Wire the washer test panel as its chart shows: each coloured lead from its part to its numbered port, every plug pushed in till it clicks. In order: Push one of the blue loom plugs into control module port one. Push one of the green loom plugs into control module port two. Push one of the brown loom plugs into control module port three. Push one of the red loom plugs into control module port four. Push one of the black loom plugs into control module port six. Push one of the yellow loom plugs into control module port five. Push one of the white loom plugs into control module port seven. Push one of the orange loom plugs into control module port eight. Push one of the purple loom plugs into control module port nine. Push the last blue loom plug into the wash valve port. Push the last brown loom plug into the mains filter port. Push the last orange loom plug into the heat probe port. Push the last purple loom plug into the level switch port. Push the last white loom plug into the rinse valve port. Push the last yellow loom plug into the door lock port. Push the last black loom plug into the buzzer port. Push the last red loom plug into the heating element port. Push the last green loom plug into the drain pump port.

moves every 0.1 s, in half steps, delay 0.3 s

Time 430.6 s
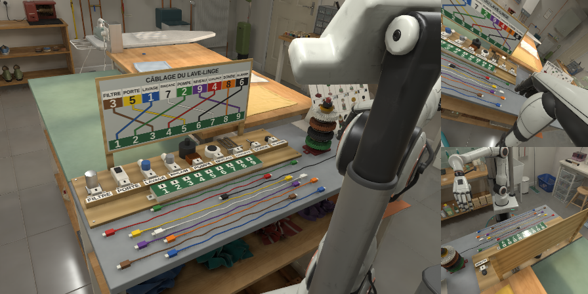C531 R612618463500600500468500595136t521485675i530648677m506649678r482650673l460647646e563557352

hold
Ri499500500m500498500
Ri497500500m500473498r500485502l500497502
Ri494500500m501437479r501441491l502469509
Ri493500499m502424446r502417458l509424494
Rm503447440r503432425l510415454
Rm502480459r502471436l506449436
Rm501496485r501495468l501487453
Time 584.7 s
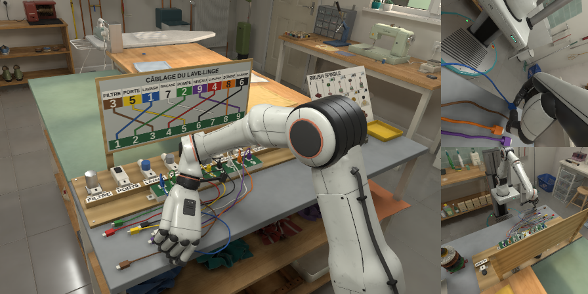C531 R478677406456590498532513406001t525550654i526582656m509562591r486559581l469559573e547558368

R525496502499440496500
R524496501497438494500
R524496501500438494500
R524496501500440494500
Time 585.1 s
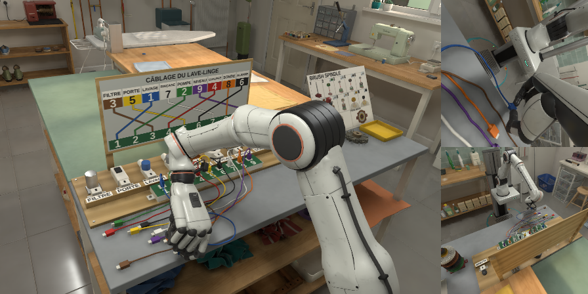C531 R484676405463590477570511430001t525550654i526582656m509564589r486561580l469559572e541562372

R524494501500440494500
R524496504501440493500
R527496504501438493500
R527496507501440496500
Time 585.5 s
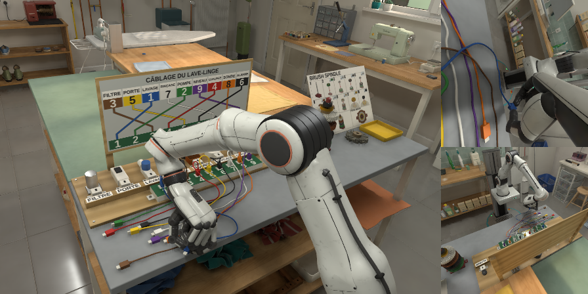C531 R490675405480590462595508469001t525550654i526582656m509564589r486561580l469559572e536564371

R526498511501440496500
R527498515503440494500
R529500519504438496500
R530500524506438497500
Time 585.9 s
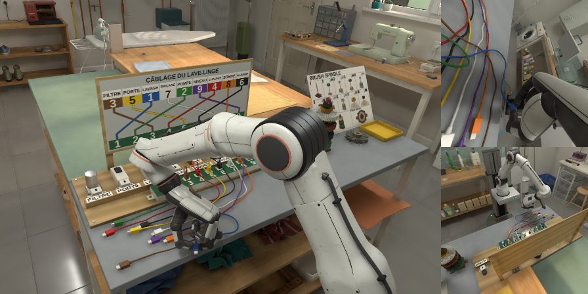C531 R496674406501590457599505514001t525550654i526582656m509564589r486561580l469559572e534563366

R530500526506440497500
R530502529504440496500
R529502528504440496500
R529502528506438497500
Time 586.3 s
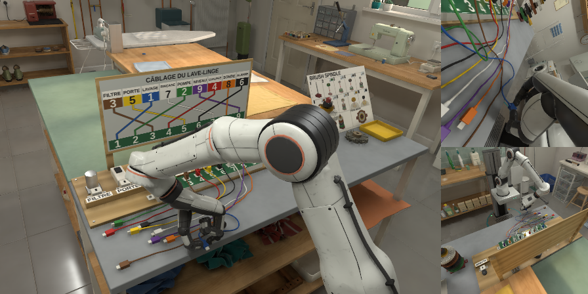C531 R502675410520591463585503552001t525550654i526582656m509564589r486561580l469559572e537559360

R530502529506440500500
R532502528507440501500
R533500529507438501500
R530500529507438501500
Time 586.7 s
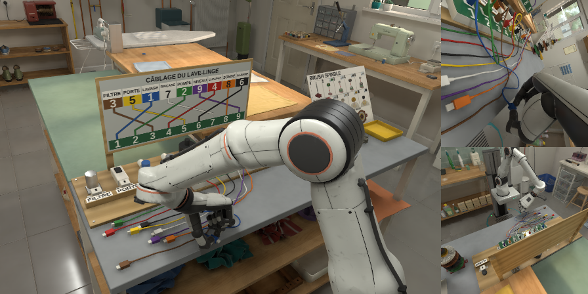C531 R510676418538590480548499588001t525550654i526582656m509564589r486561580l469559572e544554353

R530502529506440503500
R532502528506440503500
R530502526507442501500
R527506524507448501500
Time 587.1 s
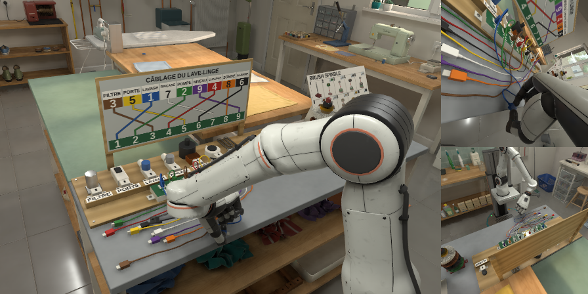C531 R516676425542591498510497599001t525550654i526582656m509564589r486561580l469559572e556548347

R519514515504464501500
R510520507504482499500
R500516500511496483500
R496510496518502467500
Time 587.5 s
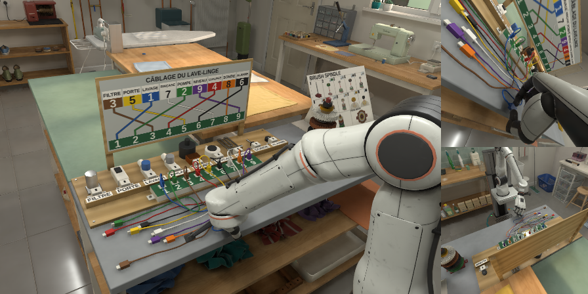C531 R522678433538590521462494592001t525550654i526582656m509564589r486561580l469559572e568546340

R494510494522504457500
R494512494523504453500
R496512496523504453500
R496512496523504453500t504505498
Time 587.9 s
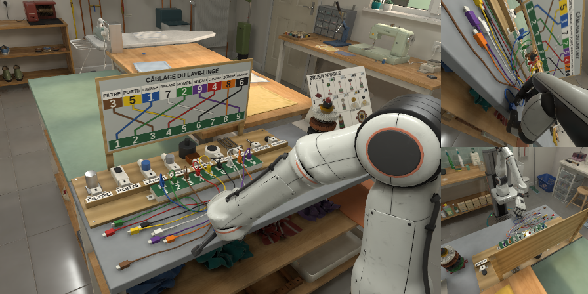C531 R523680434543585529455493589001t524550654i526582656m509564589r486561580l469559572e563547344

R496514496523504453500t503506498
R497514497522504452500
R500514497521504453500
R500516497521504456500
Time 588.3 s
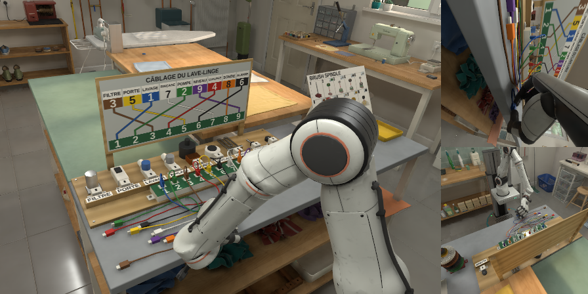C531 R523680434571557541455492589001t523550654i526582656m509564589r486561580l469559572e543554352

R501514499514502472500
R504510499
hold
hold
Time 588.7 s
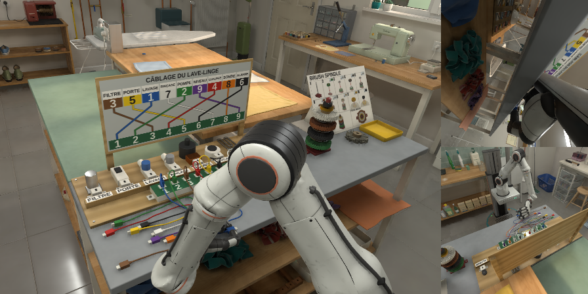C531 R523679434586523546455492589001t522550654i526582656m509564589r486561580l469559572e522568357

hold
hold
R506486500494500506500t504508497i502491496m500500501
R507464501489500517500t505516493i503484492m500499502r499500501l501499501
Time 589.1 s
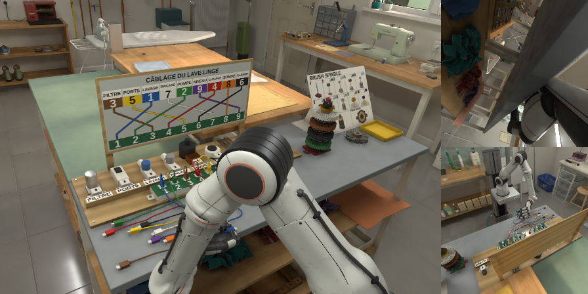C531 R523679434587519546455492589001t522551654i526583656m509564589r486561580l469559572e520569357

R507450501485498527500t504520490i504481489
R506448500482498533500t504524488i504477487
R504464499488498524500m500501499r500501499l500501499
hold
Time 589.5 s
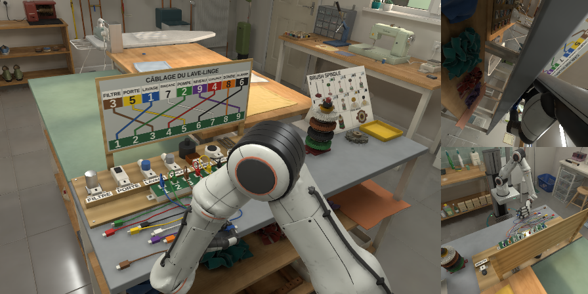C531 R523676434585526545455492589001t523550654i526582656m509564590r486561580l469559573e527564355

R500498500499500501500i503477486
Rt504521489i502480488m500500499r500501499
Rt504517492i502483491m500501497r500501497l500501498
R503500500t503513494i501487493m500501497
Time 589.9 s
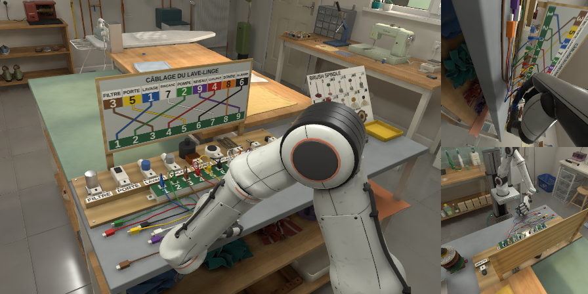C531 R523670434579543544454493589001t523551654i528582657m509564590r486561580l469559573e542554350

Rt502511495i500489494m500500499r499501499l500500499
Rr499500501l501499501
R504500501
hold
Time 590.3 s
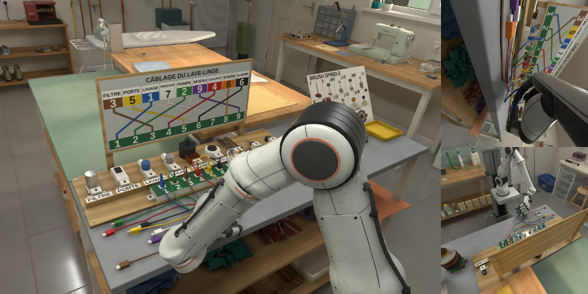C531 R523670434579544544455493589001t523551654i527582657m509565587r486562578l468561571e542554350

hold
hold
Rt503511495m500500501 B501498500
B507491500
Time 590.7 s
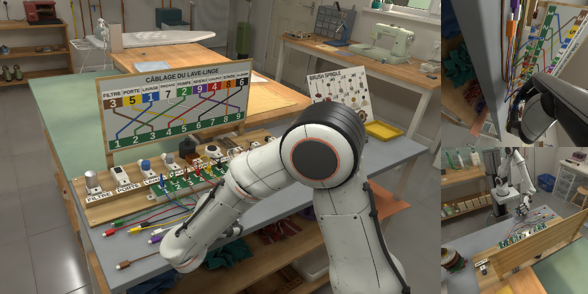C531 R524670434579544544455493589001t523550654i526582657m509564587r485562579l468560572e542554350

B515481500
Rt502512494m500500501 B524470500
Rt502511495 B531461500
B535455500
B535454500
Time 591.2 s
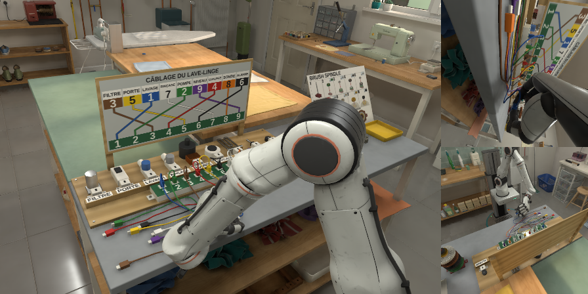C531 R524670437579543544455493589001t524550654i526582656m509564588r485562579l468560572e543554355

B535455500
B532459500
B526466500
B519476500
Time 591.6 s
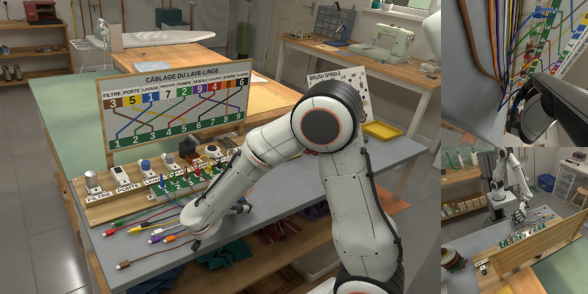C531 R532670461579544544455493589002t524550654i526582656m509564589r485562579l468560572e550554377

R500498497 B511487500
hold
hold
hold
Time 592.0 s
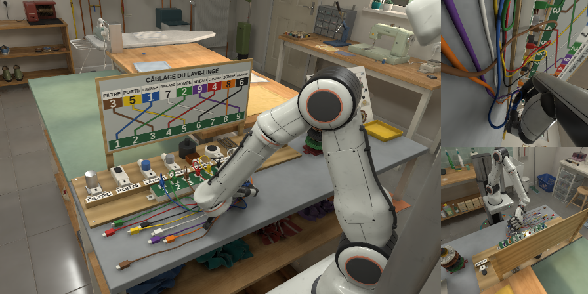C531 R538670479579544543455493589002t524550654i526582656m509564589r485562579l468560572e556554396

hold
hold
hold
R457482484490498516500
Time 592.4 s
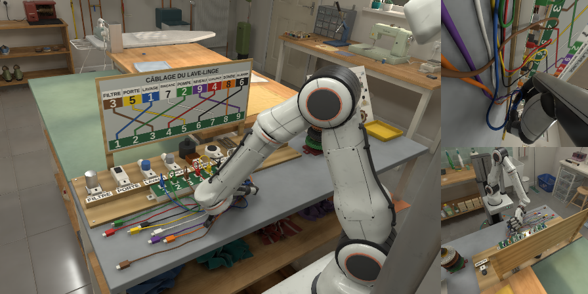C531 R538670481579544544455493589002t524550654i526582656m509564589r485562579l468560572e556554397

R413464469481494534500
R395454462477494541500t502514494i502487493
R399458463475494540500t503516492i503485491
R398458465477494541500t503519491i504483490
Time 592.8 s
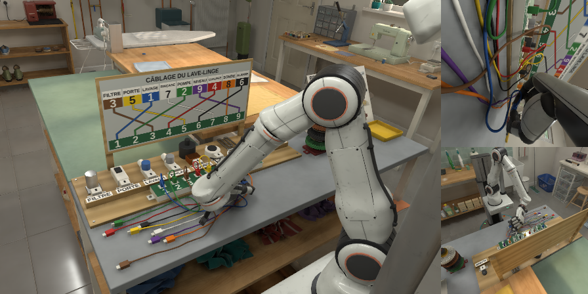C531 R535670480577548543454493589002t524550654i526582656m509564589r485562579l468560572e558553395

R399456463477494541500t503521489i504480488
R396456463475494543500t504524488i504478487
R398458465475494543500t504524487i501477486
R399460466477494541500
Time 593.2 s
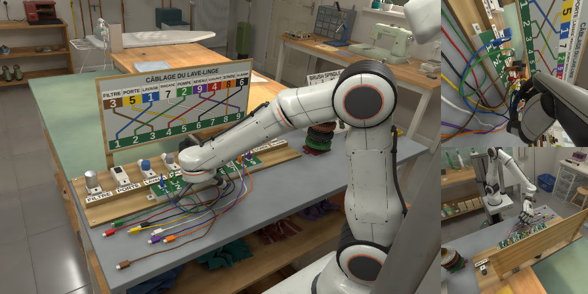C531 R507661470553577535452494587001t524551654i529582657m509564589r485562579l468560572e568548389

R398462470475492543500t505525486i505476485
R395474487475492543500
R393484507474494541500
R391496523474494541500
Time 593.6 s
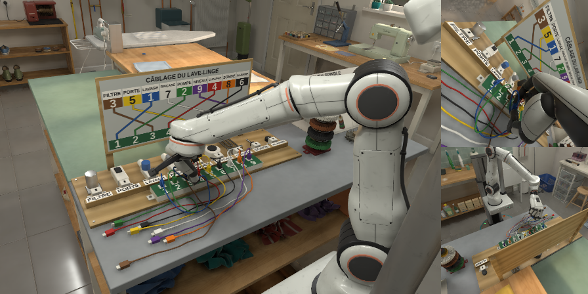C531 R486654462530593523450494586001t523551654i527582657m509564589r485562579l468560572e573547386

R392502534475494543500
R402510538479494538500
R416518538483496531500
R438534540490498521500
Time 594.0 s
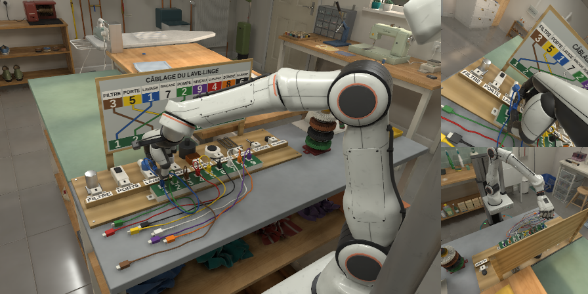C531 R457652462497600503447496585001t522551654i526582657m509564589r485562579l468560572e567549390

R462542542496500513500
R483526526
R497506509
hold
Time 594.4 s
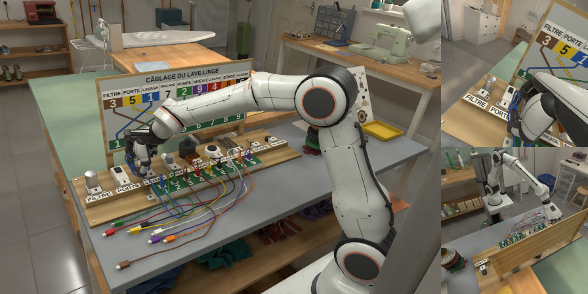C531 R439658470481598492445496584001t522551654i526582657m509564589r485562579l468560572e556555400

Rt505521489i504479488m500500499
Rt504517492i502483491m500501497r500501498l500501499
Rt504513494i503487493
Rt503512495i502488494m500500499r500500499
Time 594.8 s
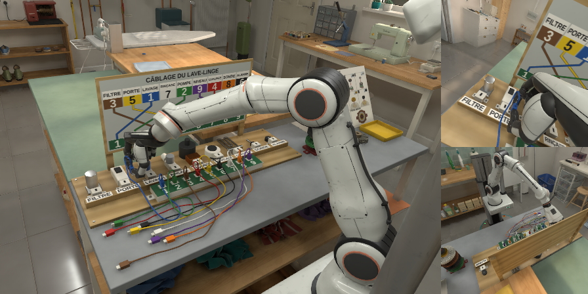C531 R437660472479597492446495584001t522551654i526582657m509564589r485562579l468560572e553557402

Rm500499501r500500501l501499501
R503496500
hold
R501496499
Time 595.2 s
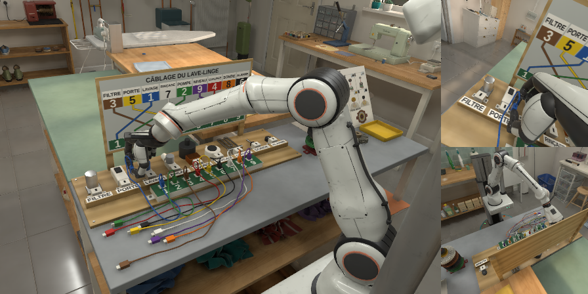C531 R437660472478597492446495584002t523551655i526582657m509565586r485562577l468561571e553557402

R501496499
Rm500500501
hold
R494504503500502500500
R480518506501504499500
R472530509501506496500
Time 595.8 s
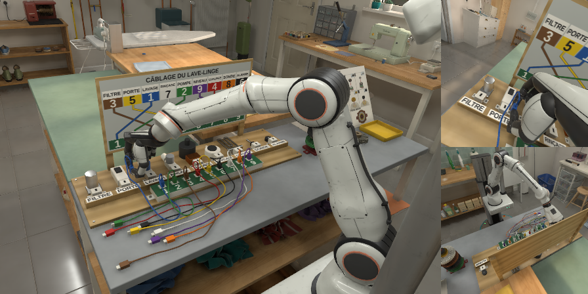C531 R437660472478597492446495584001t523551655i526582657m509564588r485562579l468560572e553557402

R469530509503506494500t502513494i503487493
R476524507503504497500
R487520504t502516493i503484492m500500501r500499500
R496514504t503518491i503482490
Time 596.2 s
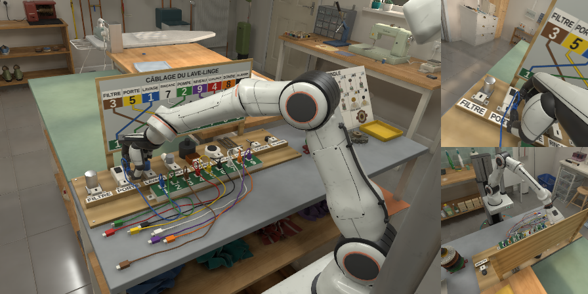C531 R433664474480598493448496585001t523551655i526582657m509564588r485562579l468560572e548560404

R499508504t502514494i502486493m500500499r500500499
R500506503t502512495i501488494m500500499
R503508500r500501500
R504510499t503513494i502487493m500500501
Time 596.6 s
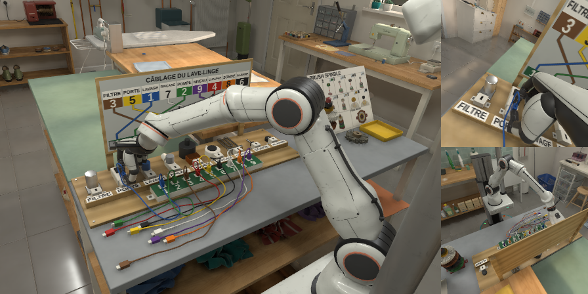C531 R429669475482598494449496586001t522551654i527582657m509564589r486561579l468560572e544564406

R504514499t504516493i503485492
R503516500t504519491i503483490
R503518500t504521490i503481489
R503520500t504524489i503479488
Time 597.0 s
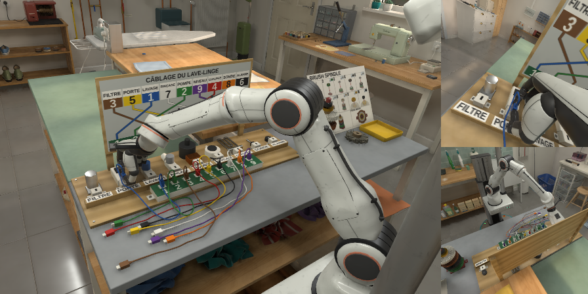C531 R429670475481598494449495586001t522550654i526581657m509564588r486562579l468560572e543564406

Rt505526487i505477486
R503520500500502497500t506526487
hold
hold
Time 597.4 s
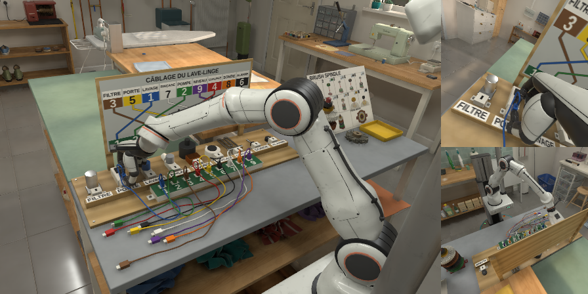C531 R429671475481598495449495586002t522550654i526581656m509564589r486562579l468560572e543564406

R503510500496504501500
R504504501494510503500
R504504501496516501500
R503506500500516500500
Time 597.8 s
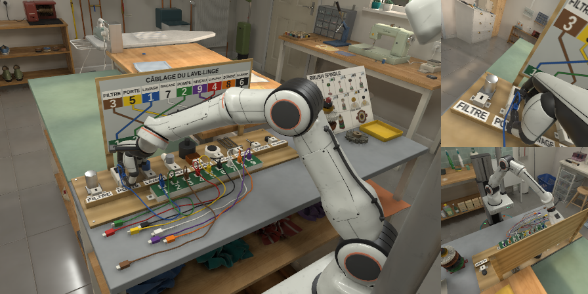C531 R429671475481598495450494586002t522550654i526581656m509564589r486562579l468560572e543564406

R503506500500502500500
R503508500499486499500
R503510500499478499500
R503510500500480500500
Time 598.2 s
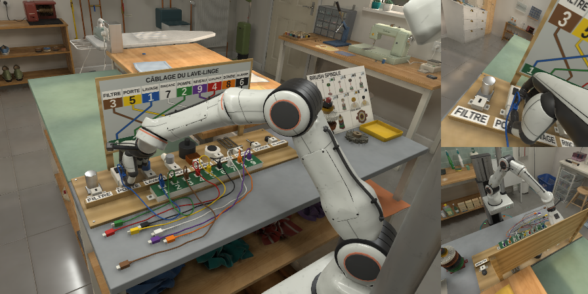C531 R429671475479598494458496591001t522550654i526581656m509564589r486562579l468560572e542564405

R503512500500492500500
R503514500500504500500
R504516499500510500500
R504518499499512499500
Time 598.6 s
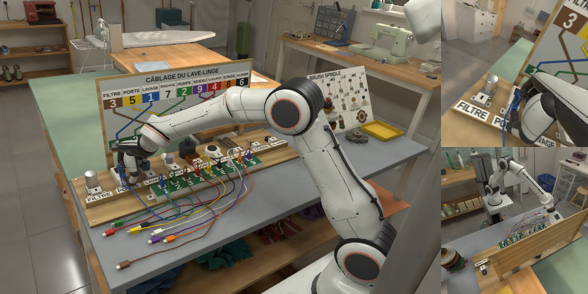C531 R429671475480598492449496586002t522550654i526581656m509564589r486562579l468560572e543564407

R503518500499508499500
hold
hold
R501506499t504520491i503482490
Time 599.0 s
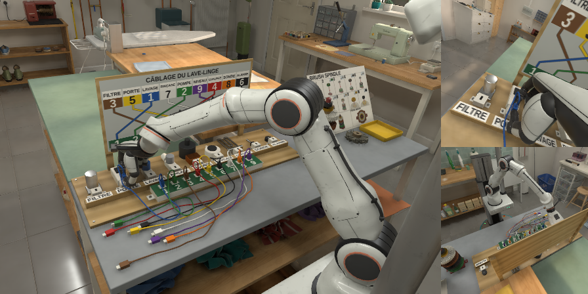C531 R429671475479598493452496588002t522550654i526581656m509564589r486562579l468560572e543564406

R501496499t501507497i501493497
R501494499t500499500i501500500
Rt500498500i500501500
Rt500498500i500502500
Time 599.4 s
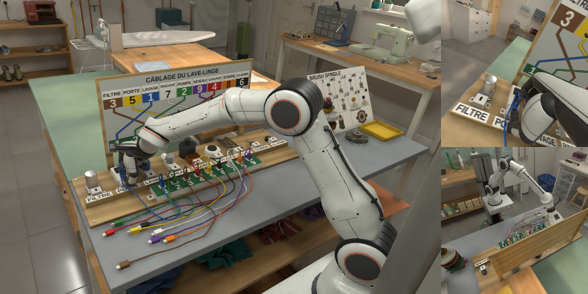C531 R429671475479598493453496588002t522550654i526581656m509564589r486562579l468560572e543564406

R504494499501498499500t500498500i499502500
R503484500504494493500
R500476500507486487500
R499480499508472486500t501501500i500502500m500499504r500499502l500499502
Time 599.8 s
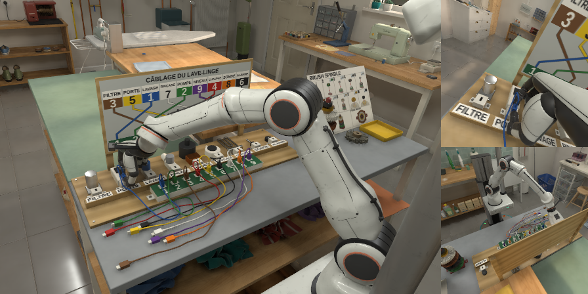C531 R429671475479598493453496588004t522548654i526583657m509564589r486562579l468560572e543564406

R501490499508460489500m500499505
R501494499508456491500t502501500m500498509r500495505l502496504
R501496499507458496500m500499510r500497509l501498504
R500496500506458497500m500500504r500500506l501498508
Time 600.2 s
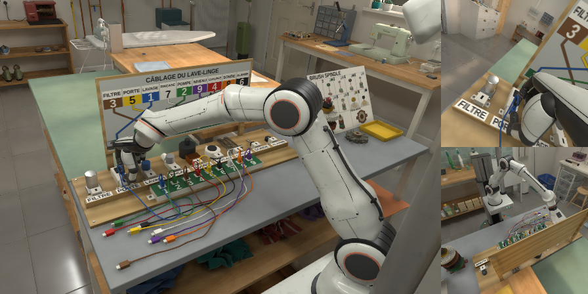C531 R429668475488599496443496582007t522546654i525585657m509564590r486561579l468559572e543564406

R501496501504458496500m500500503r500500504l501499507
R503498500506458494500m500500503r500500503
R501498499507458496500m500499505l501500503
R501498499507454498500m500500503r500500503
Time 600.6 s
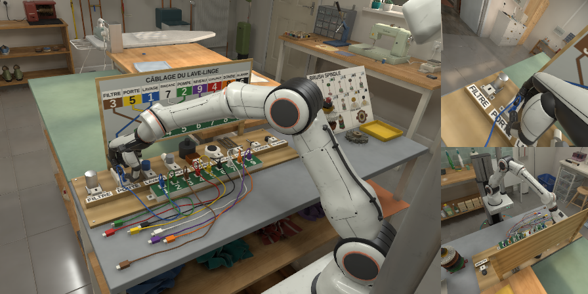C531 R429667475495600500419496559006t524547654i525586657m509562601r486558588l469556578e543565409

R501496499507452498500m500500502r500500503
R501496499507448498500
R501498499508446500500r500499501
R501498499511442503500
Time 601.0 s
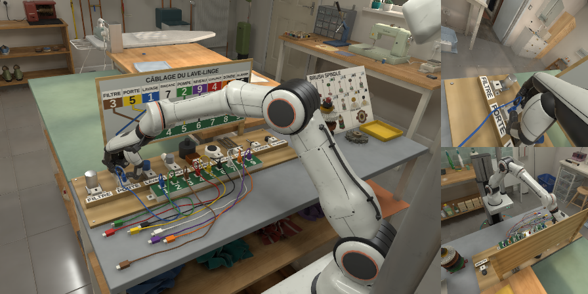C531 R429667476499600505404497529005t524547654i525586657m509561604r486558591l470555584e543567412

R501498499511442503500
R501498499511440503500
R501500499510440501500
R503500497510448501500
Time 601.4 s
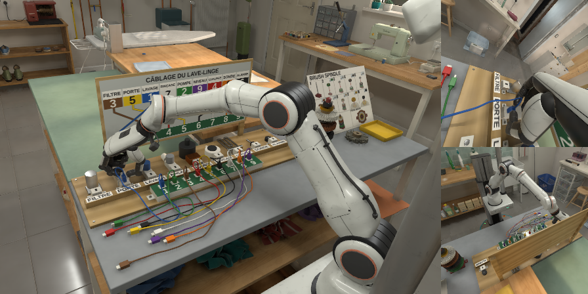C531 R429667476497599512400498494005t524547654i525586657m509561605r486557593l470555584e542570416

R506500500504474501500
R504498501
R503498500497500500500
hold
